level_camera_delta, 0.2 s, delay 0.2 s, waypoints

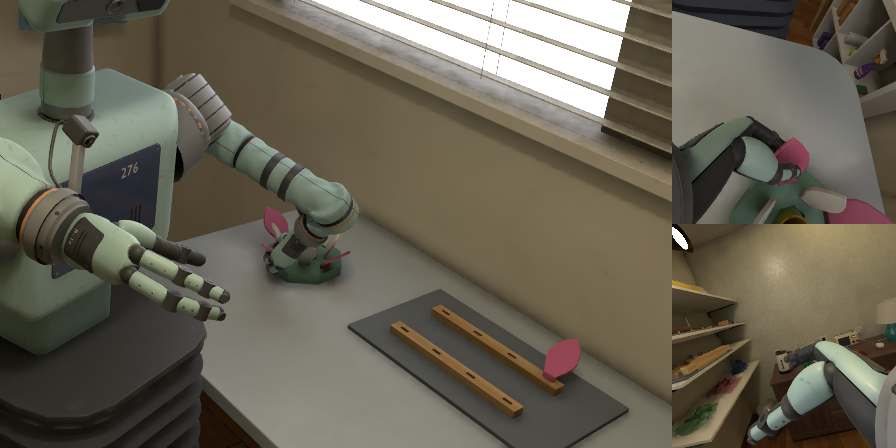R -71 403 669, 90 38 20, 28 -17 -94, 81, tips 13 -10 103, 18 89 104, 3 90 105. L -38 876 1573, -28 48 83, 43 -71 56, 9, tips 12 -28 105, 18 -49 106, 3 -51 106. Base. Camera 937, 4 46 89, 100 -9 0

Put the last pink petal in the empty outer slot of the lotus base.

R500500500500500500500 L500500500500500500507t500504499i500495499m500497500 B500500500
